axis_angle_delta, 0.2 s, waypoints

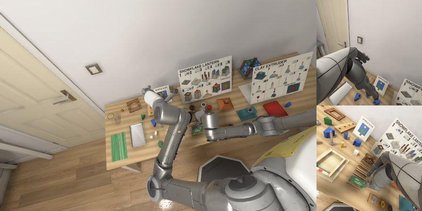R 445 68 940, -16 5 -99, 94 -30 -17, 4, tips 16 36 134, 17 65 135, 7 47 80, -11 44 71. L 607 226 1258, 45 -52 -72, -82 -55 -11, 104, tips 9 10 133, 25 -112 135, 6 -113 135, -11 -113 131. Base. Camera 193 363 1853, 50 -14 -86, -49 -86 -15

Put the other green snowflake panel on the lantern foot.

right position: -0.5 0.2 -3.0; rotation: 0.31 0.94 0.13 3.7; gripper: 0.4; thumb: 0.0 0.0 0.0; index: 0.0 0.0 0.0; middle: 0.0 0.0 0.0; ring: 0.0 0.0 0.0
left position: 0.0 0.0 0.0; rotation: 0.99 0.10 -0.10 0.1
base: 0.0 0.0 0.0
